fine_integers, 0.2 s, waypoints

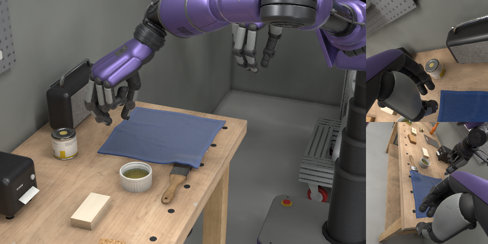R 356 290 207, 0 0 -100, 55 84 0, 29, tips 26 54 218, 42 109 219, 11 109 220, -17 71 115, -38 68 104. L 694 640 131, 0 0 -100, -77 -64 1, 30, tips 26 -54 217, 42 -110 219, 11 -110 219, -17 -71 115, -38 -68 104. Camera -31 2022 940, 31 -82 -48, -94 -35 0
35640,28974,20678,8956,30102,23,2906,2609,5416,21760,4159,10943,21941,1070,10942,21960,-1729,7055,11541,-3767,6849,10391,69396,64038,13105,28424,-13251,-37,2994,2635,-5408,21740,4154,-11007,21902,1075,-11036,21925,-1711,-7065,11528,-3751,-6808,10432

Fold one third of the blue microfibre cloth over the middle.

35667,28950,20671,8956,30122,27,2966,2622,5420,21783,4160,10970,21948,1068,10967,21970,-1732,7055,11542,-3725,6853,10409,70420,64047,11655,28828,-12544,95,3019,2638,-5371,21749,4154,-11029,21908,1073,-11057,21934,-1717,-7078,11533,-3714,-6804,10444
